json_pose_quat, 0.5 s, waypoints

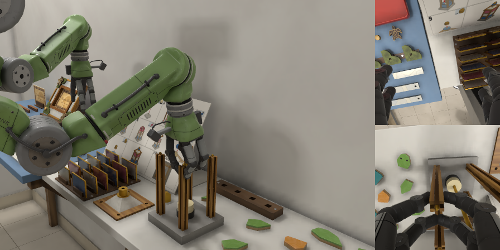R 466 -183 181, 18 3 -98, -18 98 0, 9, tips 18 -13 144, 18 12 144, -18 5 141, -18 -5 141. L 357 402 224, 0 0 -100, 0 -100 0, 126, tips 18 74 147, 18 -74 147, -18 -74 147, -18 74 147. Base. Camera 60 -925 561, 45 84 -30, 88 -47 1
{"right": {"position": [0.466, -0.183, 0.181], "rotation": [0.090, -0.088, 0.992, 0.008], "gripper": 0.009, "thumb": [0.018, -0.013, 0.144], "index": [0.018, 0.012, 0.144], "middle": [-0.018, 0.005, 0.141], "ring": [-0.018, -0.005, 0.141]}, "left": {"position": [0.357, 0.402, 0.224], "rotation": [0.000, 1.000, 0.000, 0.000], "gripper": 0.126, "thumb": [0.018, 0.074, 0.147], "index": [0.018, -0.074, 0.147], "middle": [-0.018, -0.074, 0.147], "ring": [-0.018, 0.074, 0.147]}, "base": [0.000, 0.000, 0.000]}

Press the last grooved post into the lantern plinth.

{"right": {"position": [0.467, -0.183, 0.185], "rotation": [0.090, -0.088, 0.992, 0.010], "gripper": 0.000, "thumb": [0.018, 0.016, 0.128], "index": [0.018, -0.027, 0.118], "middle": [-0.018, -0.026, 0.120], "ring": [-0.018, 0.026, 0.120]}, "left": {"position": [0.360, 0.401, 0.224], "rotation": [0.000, 1.000, 0.000, -0.001]}}
